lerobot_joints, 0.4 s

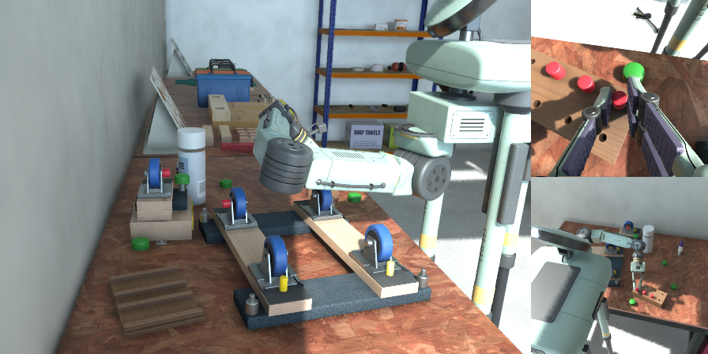R joints -24 98 81 125 -144 -78 -107, 357 -272 74, -69 -12 -71, -17 99 0, 18. Torso joints 615. Base. Camera 746 1062 513, -14 -94 -31, -99 14 3
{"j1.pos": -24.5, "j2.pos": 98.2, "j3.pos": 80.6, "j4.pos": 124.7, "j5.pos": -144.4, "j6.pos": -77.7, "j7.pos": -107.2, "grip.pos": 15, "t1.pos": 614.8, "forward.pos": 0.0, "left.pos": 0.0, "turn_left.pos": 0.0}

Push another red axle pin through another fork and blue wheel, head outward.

{"j1.pos": -24.4, "j2.pos": 99.2, "j3.pos": 77.9, "j4.pos": 123.9, "j5.pos": -146.6, "j6.pos": -79.1, "j7.pos": -108.2, "grip.pos": 0, "t1.pos": 614.8, "forward.pos": -0.1, "left.pos": 0.1, "turn_left.pos": 0.0}
